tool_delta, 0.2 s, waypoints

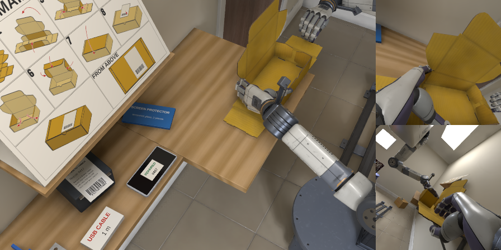R 434 975 1137, -44 64 -64, -36 -77 -53, 30, tips 15 24 124, 21 69 125, 4 70 125, -12 70 121, -28 72 109. L 236 936 877, 45 41 79, 89 -11 -44, 96, tips 20 29 113, 21 -123 113, 4 -122 116, -12 -121 113, -28 -116 93. Base. Camera 1809, 0 79 61, 100 0 0

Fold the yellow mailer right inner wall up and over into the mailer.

R500513520500500500501t500499500i500501500m500501500r500500500l500500501 L497499502500500500500t495499500i500502501m500500499r500500500l500500500 B500500500
